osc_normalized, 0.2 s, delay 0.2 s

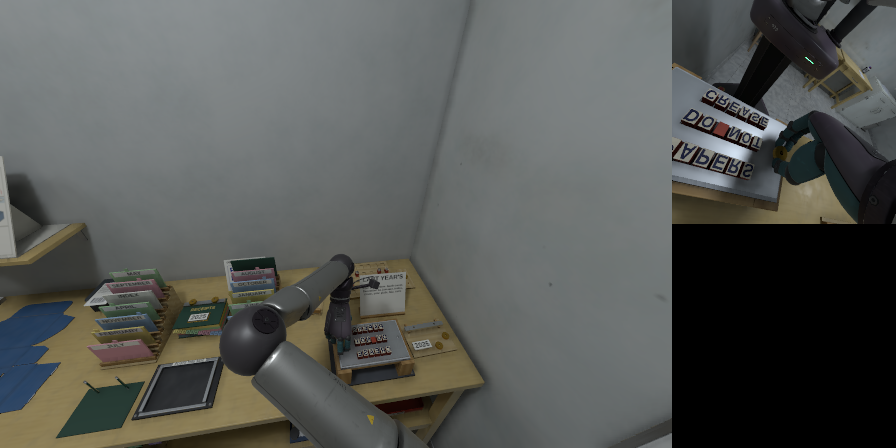R 415 98 107, 2 2 -100, -99 10 -2, 17, tips 16 31 124, 24 63 125, 6 63 124, -10 43 56, -22 42 51. Base. Camera 31 148 784, 84 -6 -54, -7 -100 0

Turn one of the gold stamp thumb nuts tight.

[0.000, 0.000, 0.000, 0.000, 0.000, 0.000, 0.30, 0.000, -0.033, 0.001, -0.001, 0.050, -0.002, 0.000, 0.030, 0.002, 0.002, -0.003, 0.008, -0.004, -0.001, 0.012, 0.000, 0.000, 0.000]
